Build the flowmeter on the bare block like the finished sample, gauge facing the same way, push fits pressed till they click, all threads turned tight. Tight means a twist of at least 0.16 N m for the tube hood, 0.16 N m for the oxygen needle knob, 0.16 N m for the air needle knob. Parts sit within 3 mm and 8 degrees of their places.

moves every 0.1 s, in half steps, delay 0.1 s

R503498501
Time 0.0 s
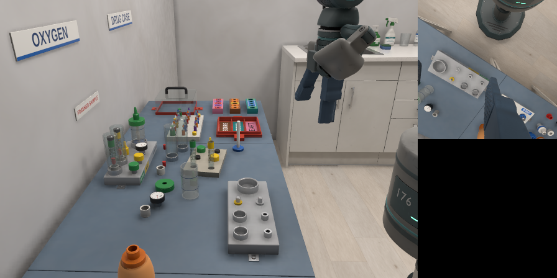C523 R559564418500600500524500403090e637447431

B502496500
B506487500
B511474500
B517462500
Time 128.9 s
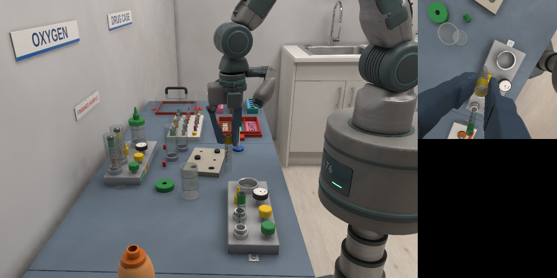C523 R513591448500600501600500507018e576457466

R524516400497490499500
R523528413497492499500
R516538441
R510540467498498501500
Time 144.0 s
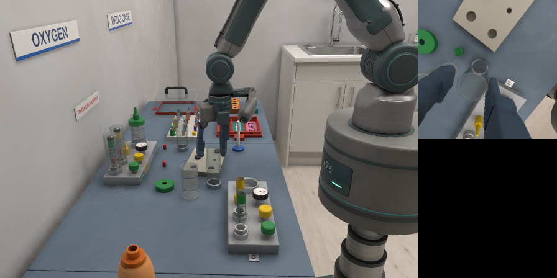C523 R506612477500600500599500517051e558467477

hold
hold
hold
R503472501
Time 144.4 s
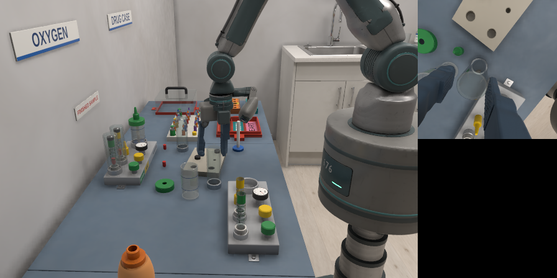C523 R506611477500600500599500517051e558467477

R501446502
R491438508500498500500
R478454519500494500494
R454474533500488500500
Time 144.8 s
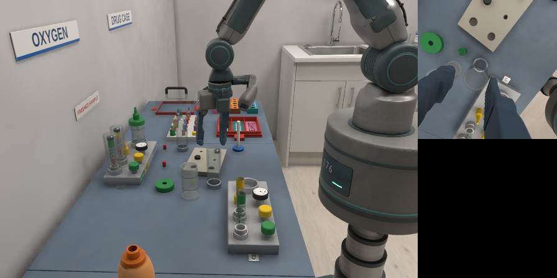C523 R505602478500600500598500518051e564463478

R438490547500482500486
R426500556500480500500
R422506560501478502493
R420512561501478502500
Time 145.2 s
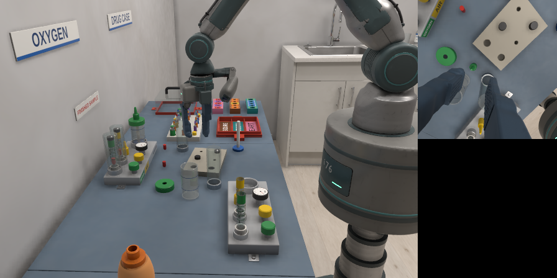C523 R491600488501600499595500530033e559467482

R421518563501478502496
R424528560501478502500
R426538556501480502500
R433552551501482502500
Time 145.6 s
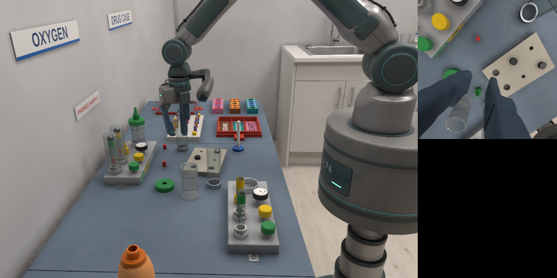C523 R474605501501600499589500545026e548477489

R439564546501484502500
R454576535502486504500
R468582523502490504500
R485572511
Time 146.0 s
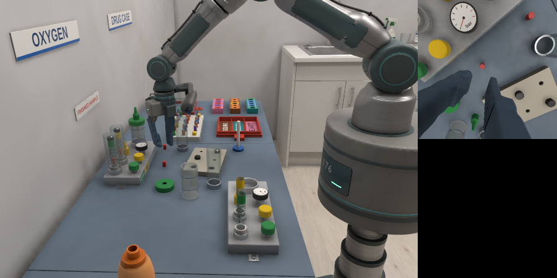C523 R462620511501600499584500555026e536493495

R495554504
R500526500
hold
hold
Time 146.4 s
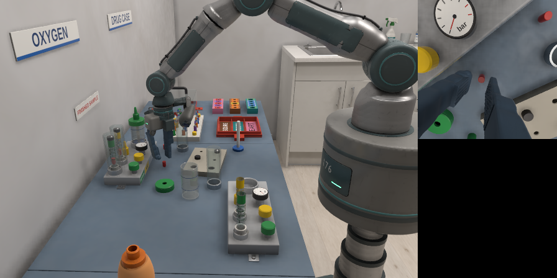C523 R460630512500600500583500556026e532502497

R504498498
hold
hold
R501514497502498499497
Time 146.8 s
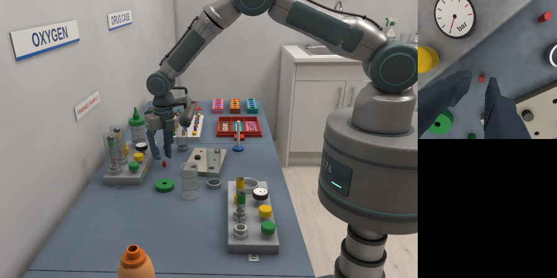C523 R461630512499600500583501556026e531502497

R501532497501498497495
R500538496
R498528496
R498514495
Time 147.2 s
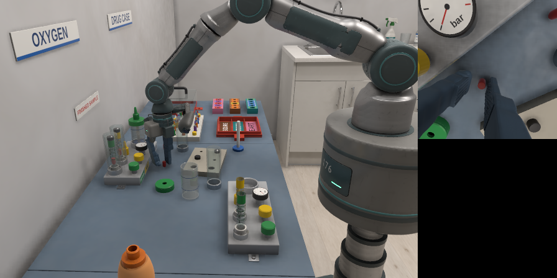C523 R460636511501600500583499556026e529507497

R498502496501500502495
hold
hold
R501498497
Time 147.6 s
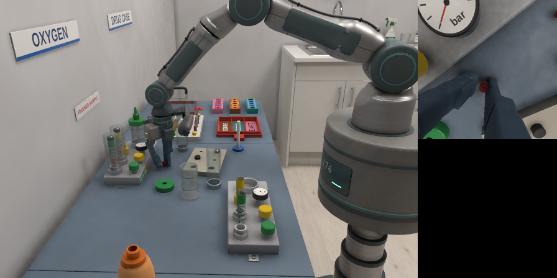C523 R460637511500600500583499556017e529508496

R501498497500500500493
hold
hold
R504496498500500500497
